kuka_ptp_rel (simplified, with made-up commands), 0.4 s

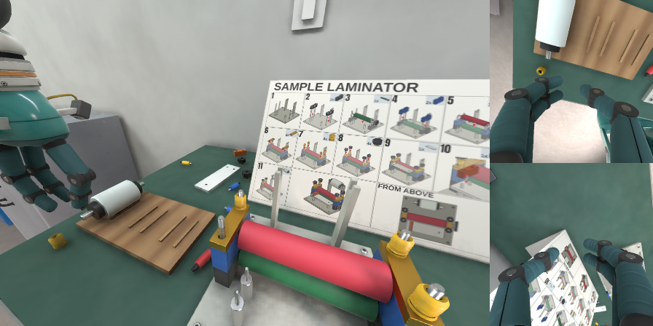R joints 135 109 -122 122 106 -85 -103, 327 -405 246, 1 0 -100, -71 70 0, 34, tips 0 -26 145, 12 25 147, -12 25 147. L joints 70 74 -63 117 -94 84 -41, 398 263 113, 0 0 -100, -17 -98 0, 23, tips 0 20 146, 12 -20 147, -12 -19 147. Torso joints 480. Base. Head 0 26. Camera 199 -1 266, 90 0 -44, 0 -100 0

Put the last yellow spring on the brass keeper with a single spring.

R: PTP_REL {A1 0.08, A2 0.18, A3 0.07, A4 0.20, A5 -0.05, A6 -0.13, A7 0.10}
L: PTP_REL {A1 -0.04, A2 0.14, A3 0.04, A4 0.21, A5 0.00, A6 -0.05, A7 0.08}
L: GRIP(23.1)
SET_base({forward 8.4, left -38.5, turn_left 9.19})
